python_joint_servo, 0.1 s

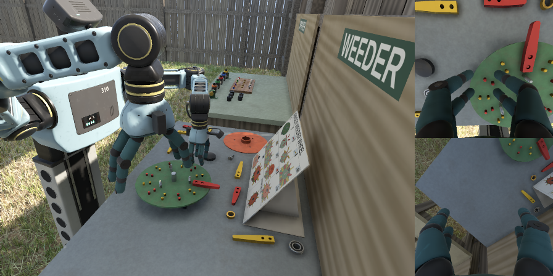R joints 132 35 -119 63 -59 103 144, 539 -277 359, 0 0 -100, 50 87 0, 112, tips 19 -66 131, 19 66 131, -19 66 131, -19 -66 131. L joints 89 47 -92 112 -92 88 -17, 436 151 112, 1 0 -100, 14 -99 1, 34, tips 18 25 131, 19 -25 131, -19 -25 131, -19 25 131. Torso joints 680. Base. Camera 775 -583 619, -34 82 -46, 92 40 3
right.servo_j([2.304, 0.605, -2.073, 1.104, -1.028, 1.798, 2.505])
right.gripper.move(0.112)
right.move_thumb(0.019, -0.066, 0.131)
right.move_index(0.019, 0.066, 0.131)
right.move_middle(-0.019, 0.066, 0.131)
right.move_ring(-0.019, -0.066, 0.131)
left.servo_j([1.554, 0.815, -1.597, 1.958, -1.608, 1.530, -0.290])
left.gripper.move(0.034)
left.move_thumb(0.018, 0.025, 0.131)
left.move_index(0.019, -0.025, 0.131)
left.move_middle(-0.019, -0.025, 0.131)
left.move_ring(-0.019, 0.025, 0.131)
torso.move(0.680)
base.move(0.000, 0.000, 0.000)

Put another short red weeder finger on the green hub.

right.servo_j([2.304, 0.605, -2.074, 1.104, -1.028, 1.798, 2.505])
left.servo_j([1.549, 1.054, -1.596, 2.134, -1.611, 1.536, -0.370])
